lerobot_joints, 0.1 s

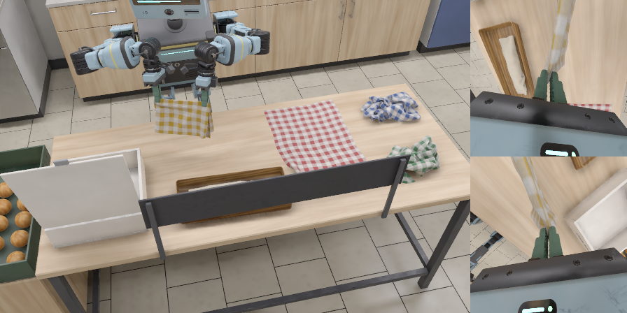R joints 142 30 -83 98 97 -101 4, 522 -124 278, 26 -2 -97, 88 -41 24, 5. L joints 140 18 -84 76 99 -93 -56, 592 58 277, 21 -14 -97, -88 41 -25, 7. Torso joints 363. Base. Camera 1988 -58 1386, -69 11 -71, 19 98 -3
{"right_j1.pos": 142.0, "right_j2.pos": 29.7, "right_j3.pos": -82.6, "right_j4.pos": 98.0, "right_j5.pos": 97.0, "right_j6.pos": -101.1, "right_j7.pos": 3.5, "right_grip.pos": 4, "left_j1.pos": 139.5, "left_j2.pos": 18.3, "left_j3.pos": -83.5, "left_j4.pos": 75.5, "left_j5.pos": 98.5, "left_j6.pos": -93.0, "left_j7.pos": -55.9, "left_grip.pos": 6, "t1.pos": 362.6, "forward.pos": 0.0, "left.pos": 0.0, "turn_left.pos": 0.0}

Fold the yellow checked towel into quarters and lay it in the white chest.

{"right_j1.pos": 141.7, "right_j2.pos": 31.0, "right_j3.pos": -81.9, "right_j4.pos": 95.2, "right_j5.pos": 94.3, "right_j6.pos": -100.3, "right_j7.pos": -8.4, "right_grip.pos": 6, "left_j1.pos": 141.2, "left_j2.pos": 18.8, "left_j3.pos": -83.9, "left_j4.pos": 79.5, "left_j5.pos": 96.6, "left_j6.pos": -92.7, "left_j7.pos": -45.4, "left_grip.pos": 6, "t1.pos": 362.6, "forward.pos": -0.1, "left.pos": 0.0, "turn_left.pos": 0.0}
